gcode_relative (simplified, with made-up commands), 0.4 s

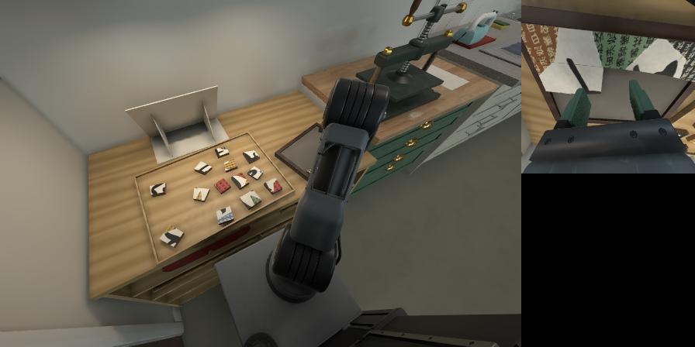R 401 -382 66, 0 -1 -100, -53 85 -1, 62. Base. Head -27 54. Camera 5 133 666, 52 -27 -81, -46 -89 0

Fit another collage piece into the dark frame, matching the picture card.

G91 G1 X-16.8 Y94.7 Z-0.1 A0.0 B0.2 C38.9 S67.0
